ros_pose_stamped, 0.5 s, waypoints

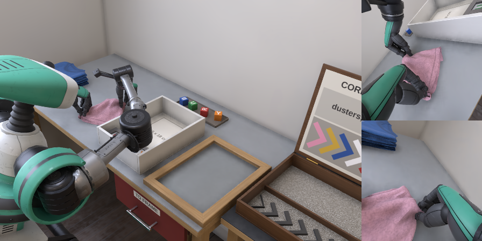R 614 212 38, -8 9 -99, 74 67 0, 2, tips 15 36 125, 22 54 127, 3 53 127, -12 47 122, -28 49 109. L 458 268 28, 0 -1 -100, -92 40 0, 0, tips 14 -42 124, 22 -52 126, 5 -51 124, -12 -47 122, -27 -49 110. Base. Camera -163 -936 873, 58 59 -56, 72 -69 2
right_pose: {position: {x: 0.6138, y: 0.2120, z: 0.0375}, orientation: {x: -0.406, y: -0.912, z: -0.025, w: 0.057}}
right_gripper: {position: 0.0022}
right_thumb: {thumb_x: 0.0151, thumb_y: 0.0362, thumb_z: 0.1255}
right_index: {index_x: 0.0222, index_y: 0.0538, index_z: 0.1267}
right_middle: {middle_x: 0.0031, middle_y: 0.0530, middle_z: 0.1272}
right_ring: {ring_x: -0.0124, ring_y: 0.0470, ring_z: 0.1219}
right_little: {little_x: -0.0280, little_y: 0.0493, little_z: 0.1090}
left_pose: {position: {x: 0.4585, y: 0.2680, z: 0.0284}, orientation: {x: 0.549, y: -0.836, z: 0.002, w: 0.002}}
left_gripper: {position: 0.0000}
left_thumb: {thumb_x: 0.0144, thumb_y: -0.0423, thumb_z: 0.1244}
left_index: {index_x: 0.0215, index_y: -0.0519, index_z: 0.1262}
left_middle: {middle_x: 0.0052, middle_y: -0.0509, middle_z: 0.1243}
left_ring: {ring_x: -0.0125, ring_y: -0.0471, ring_z: 0.1221}
left_little: {little_x: -0.0275, little_y: -0.0491, little_z: 0.1096}
base: {forward: 0.0000, left: 0.0000, turn_left: 0.000}

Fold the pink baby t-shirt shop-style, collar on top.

right_pose: {position: {x: 0.6126, y: 0.2220, z: 0.0366}, orientation: {x: -0.422, y: -0.905, z: -0.023, w: 0.051}}
right_gripper: {position: 0.0000}
right_thumb: {thumb_x: 0.0209, thumb_y: 0.0793, thumb_z: 0.1023}
right_index: {index_x: 0.0181, index_y: 0.0275, index_z: 0.1142}
right_middle: {middle_x: 0.0049, middle_y: 0.0380, middle_z: 0.1195}
right_ring: {ring_x: -0.0124, ring_y: 0.0476, ring_z: 0.1219}
left_pose: {position: {x: 0.4602, y: 0.2872, z: 0.0281}, orientation: {x: 0.534, y: -0.845, z: 0.003, w: 0.002}}
left_thumb: {thumb_x: 0.0203, thumb_y: -0.0810, thumb_z: 0.1019}
left_index: {index_x: 0.0181, index_y: -0.0273, index_z: 0.1140}
left_middle: {middle_x: 0.0051, middle_y: -0.0419, middle_z: 0.1198}
left_ring: {ring_x: -0.0125, ring_y: -0.0475, ring_z: 0.1220}
left_little: {little_x: -0.0274, little_y: -0.0491, little_z: 0.1097}
base: {forward: -0.0001, left: -0.0002, turn_left: 0.000}
